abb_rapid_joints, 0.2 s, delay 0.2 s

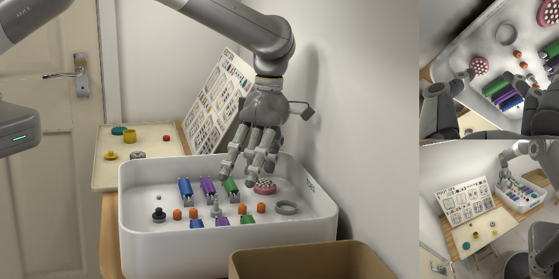R joints -39 50 -6 67 -21 77 98, 620 379 98, 0 -9 -100, 9 -99 9, 58, tips 0 -42 176, 30 124 157, 0 40 178, -30 124 158. Torso joints 758. Base. Camera 1129 -534 539, -55 77 -34, 81 58 0
MoveAbsJ [-39.2,50.4,-6.1,67.3,-21.4,77.1,98.2], vmax, fine, tool0;
g_MoveTo 58.1;
Set_thumb [0.0,-41.9,175.9];
Set_index [30.3,124.5,157.0];
Set_middle [0.0,39.5,177.7];
Set_ring [-30.3,123.9,157.7];
Set_torso [757.9];
Set_base [0.0,0.0,0.0];

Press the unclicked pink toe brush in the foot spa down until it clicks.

MoveAbsJ [-42.8,53.6,-9.9,63.7,-27.8,83.5,98.5], vmax, fine, tool0;
g_MoveTo 58.2;
Set_thumb [0.0,-42.0,176.0];
Set_index [30.3,124.7,157.6];
Set_ring [-30.3,124.3,156.4];
Set_base [-0.1,0.0,0.0];
